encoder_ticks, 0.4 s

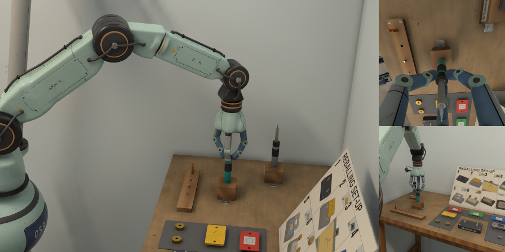R joints -22 38 69 -5 64 56, 550 225 931, 0 -1 -100, 85 -53 1, 17, tips 0 -16 146, 14 7 146, -14 9 146. Torso joints 233. Base. Camera 653 -1252 1696, -14 90 -41, 99 16 2
1796,2482,2838,1996,2771,2686,17,0,-16,146,14,7,146,-14,9,146,233,0,0,2048

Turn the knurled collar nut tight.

1797,2482,2837,1998,2771,3125,2,0,-9,143,2,3,140,-6,1,141,233,0,0,2048
